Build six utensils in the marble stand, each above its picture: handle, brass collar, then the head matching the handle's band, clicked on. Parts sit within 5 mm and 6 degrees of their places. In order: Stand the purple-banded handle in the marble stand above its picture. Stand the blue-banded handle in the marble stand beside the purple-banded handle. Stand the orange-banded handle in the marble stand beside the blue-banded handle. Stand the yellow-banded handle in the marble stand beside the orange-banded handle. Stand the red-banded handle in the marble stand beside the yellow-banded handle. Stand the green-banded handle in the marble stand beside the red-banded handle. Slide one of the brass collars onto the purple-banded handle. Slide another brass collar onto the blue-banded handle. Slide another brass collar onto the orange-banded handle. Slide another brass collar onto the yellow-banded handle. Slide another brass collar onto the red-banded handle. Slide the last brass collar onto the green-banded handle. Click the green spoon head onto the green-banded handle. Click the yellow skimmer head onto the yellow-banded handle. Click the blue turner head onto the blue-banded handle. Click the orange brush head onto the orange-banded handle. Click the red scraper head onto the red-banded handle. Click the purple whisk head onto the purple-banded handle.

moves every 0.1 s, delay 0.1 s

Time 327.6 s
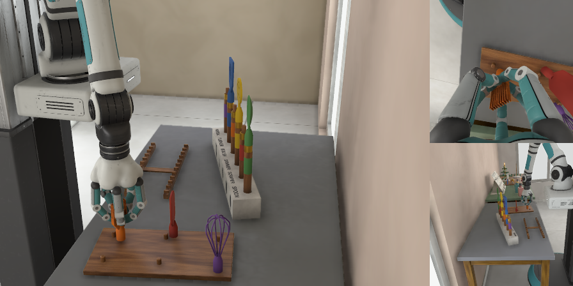C524 R450651490500600500570500429009t500490640i511491641m506512642r494512643l489492642e430496529

R499490500i482512485m488481484
R500480501
R505474507
R510471515
R516468524500499500500
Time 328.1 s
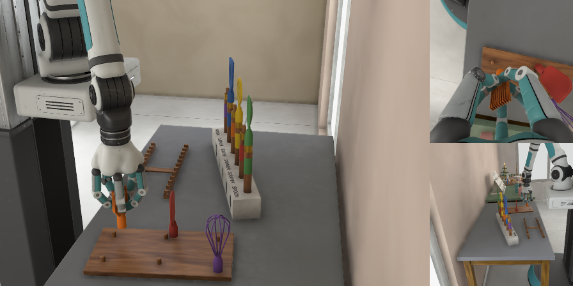C524 R452642492500600500570500429009t500490640i511491641m506512642r494512643l489492642e428492535

R521467531500497500500
R524467535501493500500
R525468535501489500500
R525469535501488500500
R526470536501488500500
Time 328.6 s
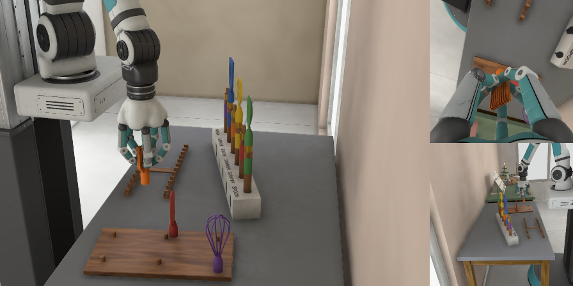C524 R464624510500600499579500438009t500490640i511491641m506512642r494512643l489492642e421484557

R526471536501488499500
R526471537501488499500
R526472537501488500500r511479483
R527473537501488500500
R528473537501488500500
